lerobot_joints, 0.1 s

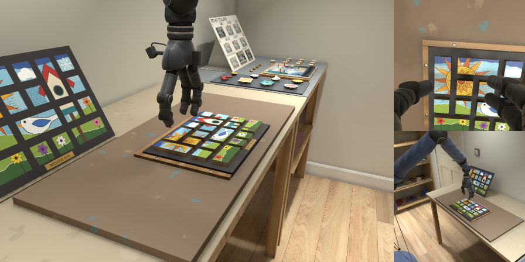R joints -16 130 -16 110 -44 26 -119, 566 -690 914, 0 2 -100, -49 -87 -2, 80, tips 0 -51 175, 15 52 177, -15 52 177. Torso joints 591. Base. Camera 594 104 1190, -8 -92 -38, -100 8 3
{"j1.pos": -15.7, "j2.pos": 130.0, "j3.pos": -15.5, "j4.pos": 110.3, "j5.pos": -43.8, "j6.pos": 25.6, "j7.pos": -119.3, "grip.pos": 53, "thumb_x.pos": 0.0, "thumb_y.pos": -51.1, "thumb_z.pos": 174.8, "index_x.pos": 15.2, "index_y.pos": 51.9, "index_z.pos": 177.2, "middle_x.pos": -15.2, "middle_y.pos": 51.9, "middle_z.pos": 177.2, "t1.pos": 591.2, "forward.pos": 0.0, "left.pos": 0.0, "turn_left.pos": 0.0}

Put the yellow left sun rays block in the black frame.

{"j1.pos": -10.3, "j2.pos": 132.2, "j3.pos": -20.3, "j4.pos": 108.1, "j5.pos": -45.4, "j6.pos": 30.2, "j7.pos": -123.9, "grip.pos": 83, "thumb_x.pos": 0.0, "thumb_y.pos": -79.1, "thumb_z.pos": 176.8, "index_x.pos": 15.2, "index_y.pos": 73.9, "index_z.pos": 178.2, "middle_x.pos": -15.2, "middle_y.pos": 73.9, "middle_z.pos": 178.2, "t1.pos": 591.1, "forward.pos": 0.1, "left.pos": 0.0, "turn_left.pos": 0.0}
